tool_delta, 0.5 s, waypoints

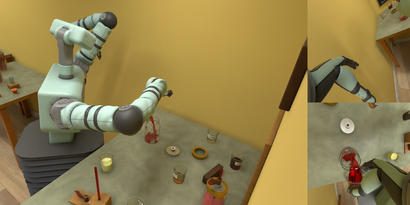R -8 597 918, -18 56 81, -20 78 -59, 44, tips 14 14 105, 17 71 106, 4 69 106. L -377 499 1377, 0 100 0, -98 0 -19, 81, tips 13 10 103, 18 -89 104, 3 -89 105. Camera 759, 2 51 86, 100 -5 0

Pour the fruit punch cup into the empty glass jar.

R504498494516482518485t500508499i500499500m500493499 L500500500500500500500
